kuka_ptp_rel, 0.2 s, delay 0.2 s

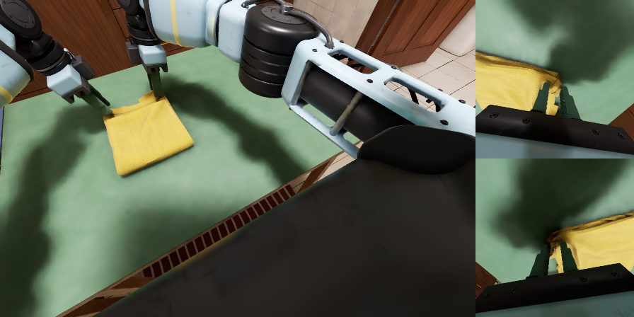R joints 121 -1 -82 26 93 -89 -63, 692 -64 45, -2 20 -98, -100 0 2, 22. L joints 119 3 -74 33 86 -91 -60, 688 69 47, -2 -21 -98, 100 0 -2, 22. Torso joints 329. Base. Head -30 58. Camera 199 -35 395, 46 -27 -85, -50 -87 0

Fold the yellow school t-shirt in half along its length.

R: PTP_REL {A1 -0.01, A2 0.25, A3 -0.18, A4 0.58, A5 -1.37, A6 2.50, A7 -0.08}
L: PTP_REL {A1 -0.03, A2 0.27, A3 -0.29, A4 0.89, A5 -1.59, A6 2.59, A7 0.04}
L: GRIP(25.0)
